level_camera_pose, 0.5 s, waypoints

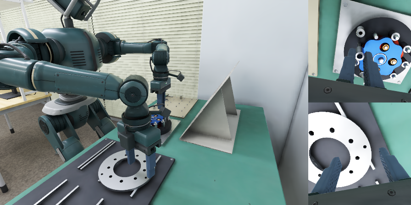R -46 310 352, 0 100 0, 74 0 -68, 65. L 24 275 690, 0 100 0, -47 0 -88, 15. Base. Camera 363, -1 35 94, 100 3 0
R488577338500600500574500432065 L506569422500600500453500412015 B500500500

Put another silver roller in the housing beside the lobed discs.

L506571422500600500453500412008
